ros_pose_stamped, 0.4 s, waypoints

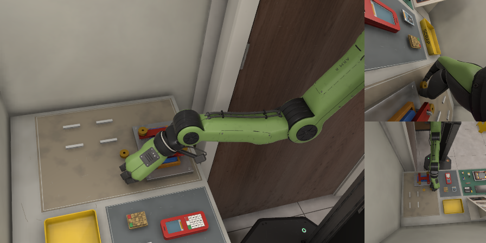R 650 -96 837, 32 -35 -88, 74 67 0, 10, tips 15 28 124, 16 62 125, 7 43 72, -10 40 63. Base. Camera 670 477 1706, -15 -65 -74, -99 10 11
pose: {position: {x: 0.6498, y: -0.0964, z: 0.8372}, orientation: {x: 0.395, y: 0.886, z: -0.098, w: 0.222}}
gripper: {position: 0.0099}
thumb: {thumb_x: 0.0147, thumb_y: 0.0276, thumb_z: 0.1244}
index: {index_x: 0.0155, index_y: 0.0616, index_z: 0.1254}
middle: {middle_x: 0.0068, middle_y: 0.0432, middle_z: 0.0721}
ring: {ring_x: -0.0099, ring_y: 0.0401, ring_z: 0.0634}
base: {forward: 0.0000, left: 0.0000, turn_left: 0.000}

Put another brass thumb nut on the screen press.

pose: {position: {x: 0.6421, y: -0.1036, z: 0.8835}, orientation: {x: 0.395, y: 0.886, z: -0.098, w: 0.222}}
gripper: {position: 0.0000}
thumb: {thumb_x: 0.0157, thumb_y: 0.0336, thumb_z: 0.1224}
index: {index_x: 0.0166, index_y: 0.0556, index_z: 0.1234}
middle: {middle_x: 0.0068, middle_y: 0.0433, middle_z: 0.0673}
ring: {ring_x: -0.0099, ring_y: 0.0411, ring_z: 0.0586}
